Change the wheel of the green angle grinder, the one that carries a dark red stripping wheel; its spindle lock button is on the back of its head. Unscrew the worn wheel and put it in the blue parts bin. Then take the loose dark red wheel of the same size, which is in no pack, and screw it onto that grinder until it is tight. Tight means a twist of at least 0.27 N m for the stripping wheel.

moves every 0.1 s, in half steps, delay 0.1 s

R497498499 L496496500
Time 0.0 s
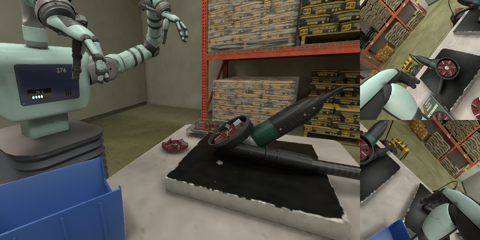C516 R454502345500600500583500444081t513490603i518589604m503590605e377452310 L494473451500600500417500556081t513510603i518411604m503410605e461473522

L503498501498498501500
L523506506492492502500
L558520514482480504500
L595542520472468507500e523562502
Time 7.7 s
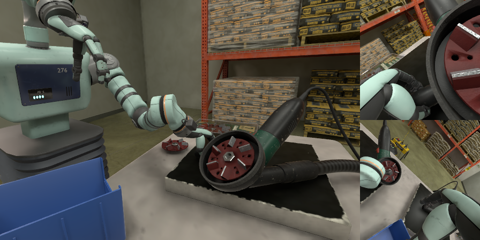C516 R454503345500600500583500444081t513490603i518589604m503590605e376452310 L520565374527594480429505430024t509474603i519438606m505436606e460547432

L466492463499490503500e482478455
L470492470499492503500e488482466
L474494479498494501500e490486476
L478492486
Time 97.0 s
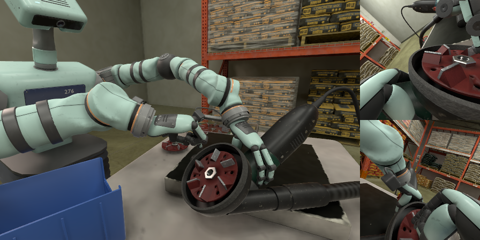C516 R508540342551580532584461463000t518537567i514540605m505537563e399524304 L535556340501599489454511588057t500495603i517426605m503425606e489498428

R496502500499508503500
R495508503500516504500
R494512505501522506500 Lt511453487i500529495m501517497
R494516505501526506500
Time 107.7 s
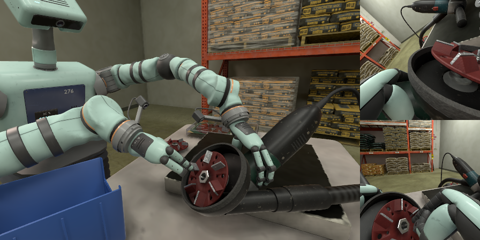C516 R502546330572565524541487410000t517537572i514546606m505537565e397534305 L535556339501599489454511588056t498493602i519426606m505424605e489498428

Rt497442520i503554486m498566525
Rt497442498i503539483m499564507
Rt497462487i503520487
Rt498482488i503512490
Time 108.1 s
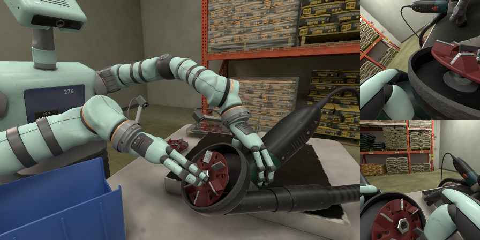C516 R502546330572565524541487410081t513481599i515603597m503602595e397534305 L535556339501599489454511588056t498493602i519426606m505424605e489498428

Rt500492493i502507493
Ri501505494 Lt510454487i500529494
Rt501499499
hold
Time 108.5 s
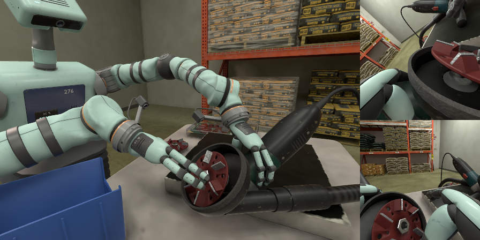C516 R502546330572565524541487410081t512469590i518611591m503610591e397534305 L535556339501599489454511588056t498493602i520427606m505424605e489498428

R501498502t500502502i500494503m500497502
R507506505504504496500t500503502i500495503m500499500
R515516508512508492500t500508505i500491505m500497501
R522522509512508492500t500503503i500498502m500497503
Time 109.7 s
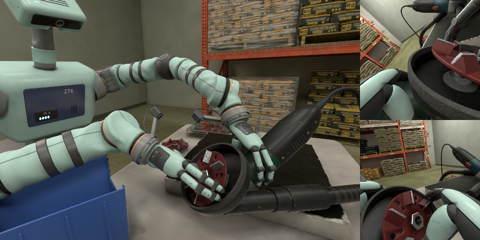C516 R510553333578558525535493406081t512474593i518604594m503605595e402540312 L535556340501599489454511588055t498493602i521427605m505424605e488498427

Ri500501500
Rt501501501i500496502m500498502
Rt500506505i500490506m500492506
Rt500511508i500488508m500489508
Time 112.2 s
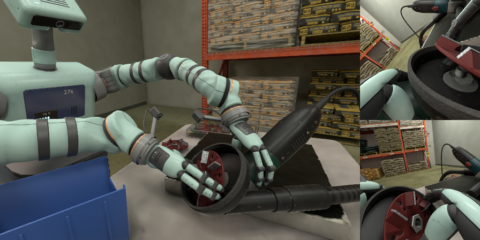C516 R510552333578557525535493407081t514478597i518599598m503599600e405520307 L535556340501599489454511588056t498493602i520426606m505424605e489498428

hold
hold
R502500504
R499498503e502514504
R499494503e498518501
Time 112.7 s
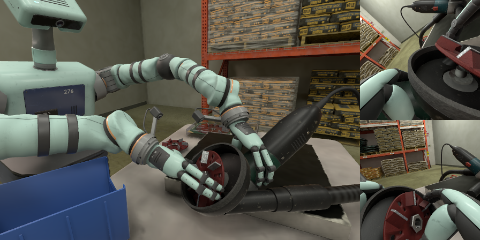C516 R510552333578558525535493407081t514478597i518599598m503599600e405516307 L535556340501599489454511588056t498493602i520426606m505424605e489498428

R496488502497496499500e496512497
R493480499496494500500e492504493
R490474498495492503500i499480506m501487503e489500492
R485468501495488503500t501517502i500487504m500494502e483498488
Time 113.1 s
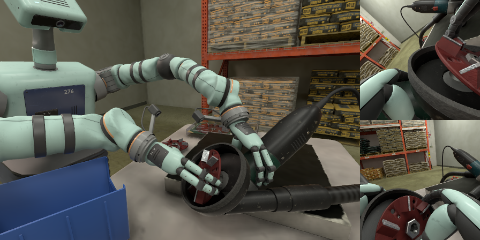C516 R509550332577558525537492407081t513496604i518589602m504590602e403518306 L535556340502599489454511588056t498493602i520427606m505424605e489498428

R479462499493486504500t499481495i500507499m500507500e478498482
R473464495489482505500t499479495i500512497e471496478
R475472495490482503500m500507499
R486484498i500505499
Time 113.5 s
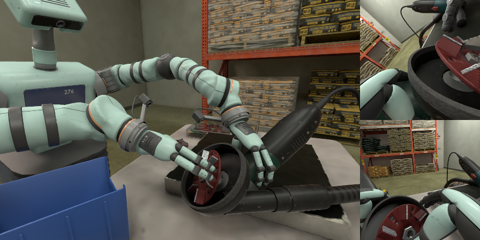C516 R505543332572562530547488412081t513492603i518590603m504592603e398517302 L535556340501599489454511588056t499493602i520426606m505424605e489498428

Ri500501500
Ri500499501
L497484504500500500500t513454487i497529494m499518497
hold
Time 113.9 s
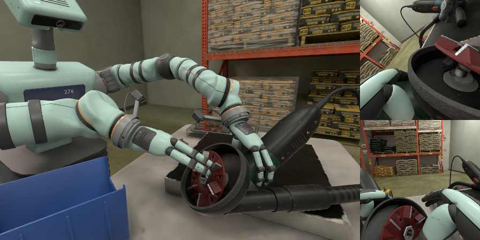C516 R503542331571563532550486415081t513485601i518595601m504594603e396516300 L535556340501599489454511588056t499493602i520426606m505424605e489498428

R496494502
R496494504
hold
hold
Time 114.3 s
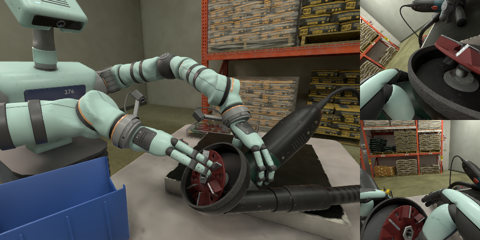C516 R503542331571563532550486415081t513485601i517594602m504594603e396515300 L535556340502599490454510588056t499494603i520427605m505424605e489497428

R499496503496494502500t500503502i500494503m500496502
R502492504491488504500t500509504i500488504m500491503
R504490503487482506500t500512504i500487503m500488503
R504492503485478510500t500512502i500490501m500489501
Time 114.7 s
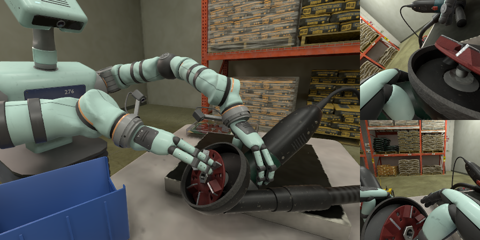C516 R504541331569565533554484417081t513487602i517589604m504591604e396514300 L535556340501599490454510588056t499494603i520427605m505424605e489497428

R505490506483474511500t500508501i500491500m500488500
R507490505481474512500i500490500m500489500
R509490504481474512500t500505500i500496500m500490500
R507488505481472512500t500510500i500496500m500495500
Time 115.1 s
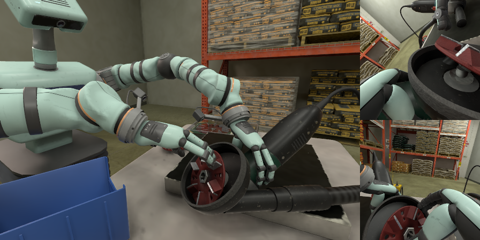C516 R506540332557574535570480431063t513499605i517575606m504576605e397508301 L535556340501599490454510588056t499494603i520427605m505424605e489497428

R507488505481472512500t500503500m500499500e516464514
R507488505481472512500t501517499i500487499m500494499e518464518
R507488505481472512500t500501500i500498500m500499500e521470521
R508488507480472510500i501500500e524478522
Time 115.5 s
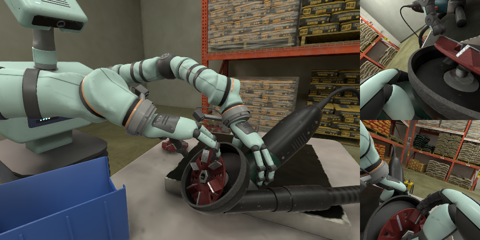C516 R507539332544583535582478448052t513506605i517571606m504570605e399500303 L535556340501599490454510588056t499494603i520427605m505424605e489497428

R508490507480474510500t499497500i500505500
R507490505481474512500
R507488505481472512500i500501500m500503500
R506488508480472510500m500501500
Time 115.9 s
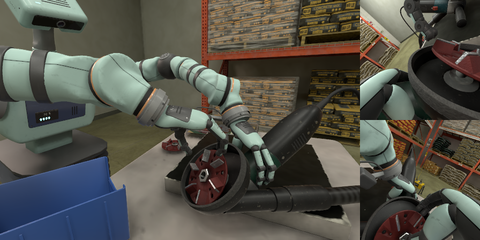C516 R510538333528591530594480472048t512509605i518569605m504569605e403495307 L535556340501599490454510588056t499494603i520427605m505424605e489497428

R506490508480472510500
R506490508481472512500
R506490508481472512500
R506490508480472510500
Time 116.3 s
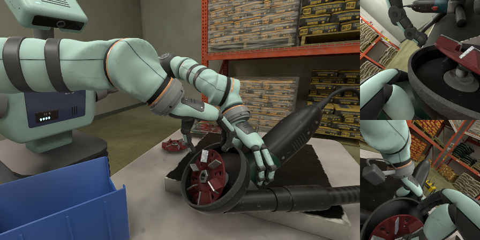C516 R512536333517596522599485492048t512509605i518569605m504570605e409497312 L535556339501599490454510588056t499494603i520427605m505424605e489497428

R506490508480472510500
R506490508480474510500
R504490509482476509500
R504490507484478508500
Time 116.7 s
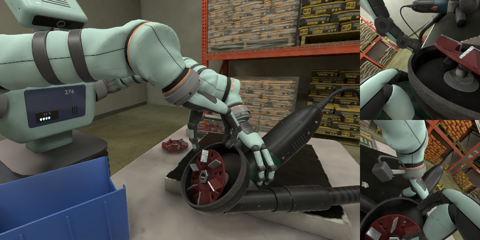C516 R514535334503600509598495517048t512509605i518569605m504570605e416498320 L535556339501599490454510588056t499494603i520427605m505424605e489497428

R501490506487482506500
R498492505491488504500 Lt511454487m500518497
hold
hold
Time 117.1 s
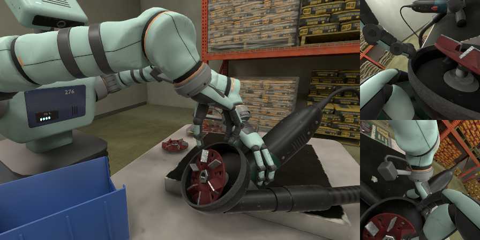C516 R515534335497600500595502531048t512509605i518569605m504570605e422498329 L535556339501599490455510589056t499494603i520427605m505424605e489497428

hold
hold
R490504503t500502500i500498500m500497500
R488514504t501505500i500497500m500498500
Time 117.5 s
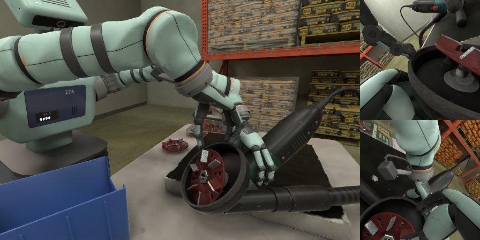C516 R516534335497600499595503531048t512509605i518569605m504570605e422498329 L535556339501599489454510588056t499494603i520427605m506424605e489497428

R487522502t501518498i500489499m500494499
R487526500t500504500i500497500m500498500
R487524502t500496500i500502500m499500500
R488518504m500502500
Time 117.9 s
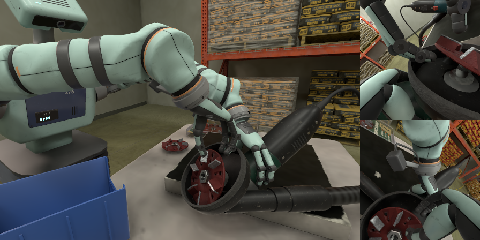C516 R514540334497600499595503531033t513519604i518563605m504566605e420500326 L535556339501599489454510588056t499494603i520427605m506424605e489497428

R490512503m500501500
R491506500
hold
hold
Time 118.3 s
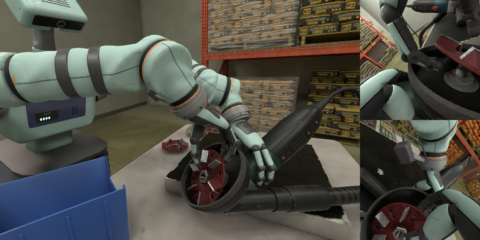C516 R513543334497600499595503531043t513512605i518567605m503567605e419502323 L535556339501599489454510588056t499494603i520427605m506424605e489497428

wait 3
R491494504
R489494505
hold
hold
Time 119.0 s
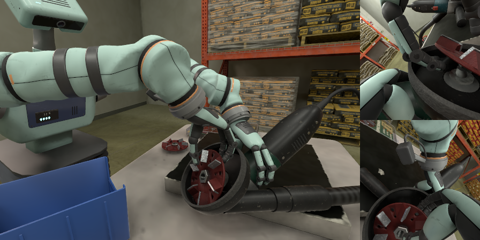C516 R513543334497600499595503531043t513511605i518567605m503567605e419502323 L535556339501599489454510588056t499494603i520427605m506424605e489497428

Rt500501500i500499500
Rt500506500i500495500m500495500
hold
Rt500505500i500495500m500495500
Rt500504500i500495500m500495500
Rt500504500i500495500m500495500
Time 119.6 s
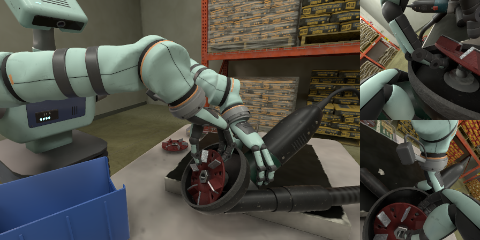C516 R513543334497600499595503531033t513517605i518562605m504563605e419502323 L535556339501599489454510588056t499494603i520427605m506424605e489497428

Rt500504500i500495500m500495500
Rt500505500i500495500m500495500
Rt500505500i500495500m500495500
Rt500505500i500495500m500495500
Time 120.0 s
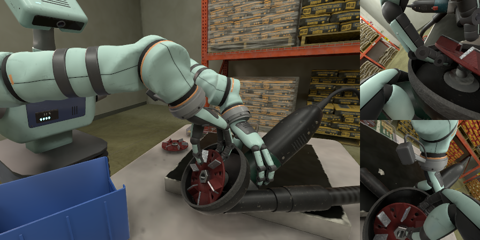C516 R513543334497600499595503531023t513521605i518556605m504557605e419502323 L535556339501599489454510588056t499494603i520427605m506424605e489497428

Rt499505500i500499500m500495500
Rt499503500m500499500
Rt501513496i499490497m500496498
Rt503525489i499481493m500491496
Rt504532483i499476489m500488494
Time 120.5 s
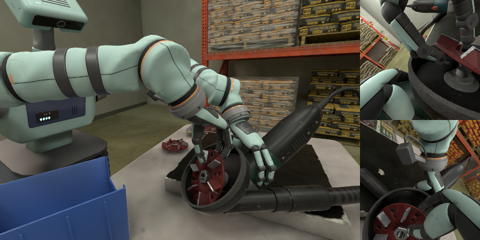C516 R513543334497600499595503531016t513525605i518554606m503554606e419502323 L535556339501599490454510588056t499494603i520427605m506424605e489497428

Rt504531484i499478490
Rt504531484i499477489m501487494
hold
hold
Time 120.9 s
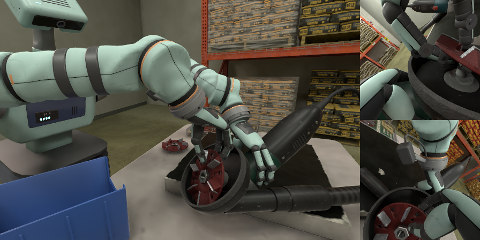C516 R513543334497600499595503531012t513528604i518552605m503552605e419502323 L535556339501599489454510588056t499494603i520427605m506424605e489497428

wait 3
R495492503
R492488502e506496508
R492484502
R490480503
R489478501
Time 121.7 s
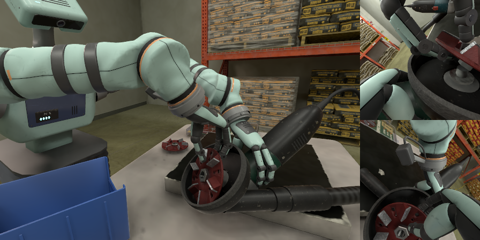C516 R512542334497600499595503531012t514528604i518552605m503552605e418501323 L535556340501599489454510588056t499494603i520427605m506424605e489497428

R488474499
R487468500
R485464501
R485468501
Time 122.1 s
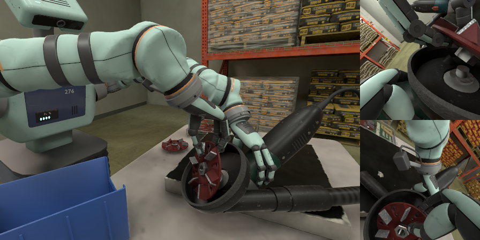C516 R511538334498600499595503531011t514527604i518551605m504551605e417498321 L535556340501599489454510588056t499494603i520427605m506424605e489497428

R487472500
hold
R495490503
hold
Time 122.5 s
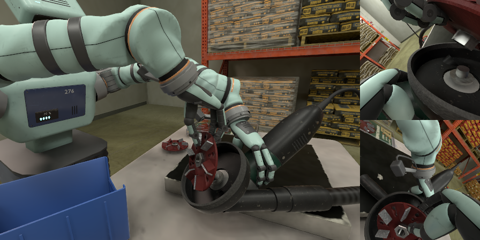C516 R510533333498600499595502531011t514527604i518551605m504551605e416496320 L535556340501599489454510588056t499493602i520427605m506424605e489497428

hold
R484480499
R474466497498498501500
R461454493499498503500
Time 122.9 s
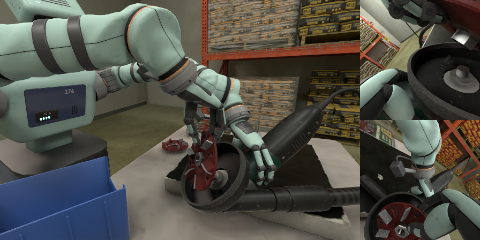C516 R509533333497600499595503531011t514527604i518551605m504551605e415495319 L535556339501599489454510588056t499494602i520427605m506424605e489497428

R445452492498498505500
R427460492495494512500e461468470
R412476494491490518500
R406486495490488521500
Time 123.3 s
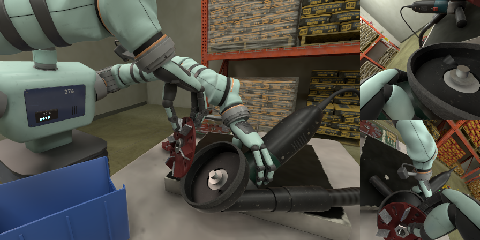C516 R498524331493600497594507534011t514527604i518551605m504551605e407489313 L535556339501599489454510588056t499494602i520427605m506424605e489497428

R404492496491488522500
R404494496491488522500
R406496495491486522500t502532484m500490496
R406500495491486522500
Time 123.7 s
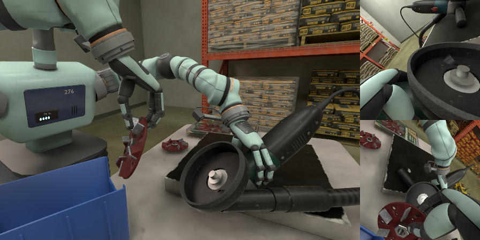C516 R480523329481598489589522540011t514527604i518551605m504551604e396484305 L535556339501599489455510588056t499494603i520427605m506424605e489497428

R405506493490490521500
R405512493491490518500
R408516494493490517500
R420516495495492516500 Lt513454487
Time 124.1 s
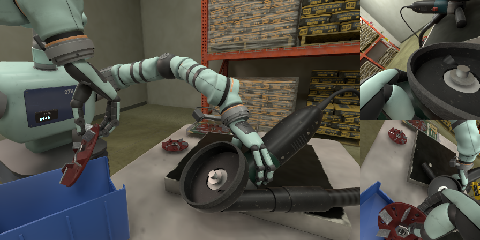C516 R457525327468593479580538546011t513527604i518551605m503551605e384482300 L535556339501599489455510588056t499494603i520427605m506424605e489497428

R434514497495494513500
R450510498496496509500
R462506499496498506500
R479500502498498505500
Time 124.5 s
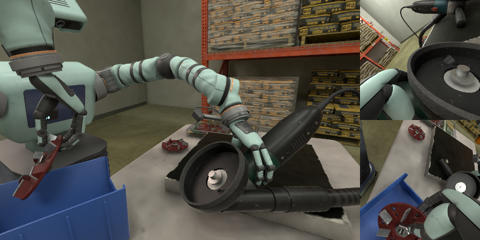C516 R442529325462589474575546548011t513527604i518551605m503551605e375482297 L535556339501599489455510589056t500494603i521427605m506424605e489497428

hold
hold
hold
hold
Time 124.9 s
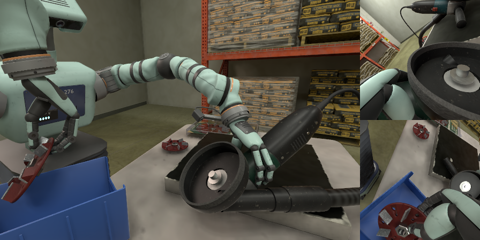C516 R439530325460588473573548548011t513527604i518551605m503551605e373482296 L535556339501599489455510589056t500494603i521427605m506424605e489497428

R500496504
R502496504i499479491m501489495
R502496504
hold
hold
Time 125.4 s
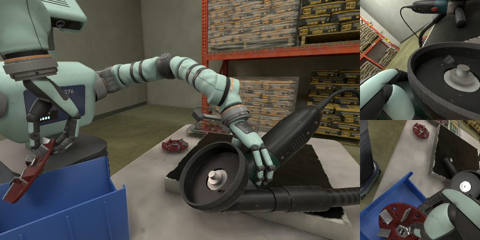C516 R440530325460588473573548549011t513527604i517551605m503551605e374482296 L535556339501599489455510589056t500494603i521427605m506424605e489497428

R499512507496500506500
R503532510491500513500
R504550512487500518500e548510512
R504560512484500521500e555512517
